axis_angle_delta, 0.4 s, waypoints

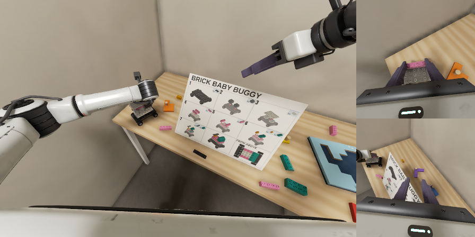R 532 -233 325, 58 27 -77, 42 -91 0, 40. L 606 230 80, 50 43 -75, 66 -75 0, 62. Base. Head 2 51. Camera 146 2 536, 63 2 -78, 4 -100 0

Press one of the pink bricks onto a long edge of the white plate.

right position: 0.0 0.0 0.0
left position: 0.2 0.2 0.0; rotation: 0.73 -0.68 0.00 0.7; gripper: 7.7
base: 0.0 0.0 0.0
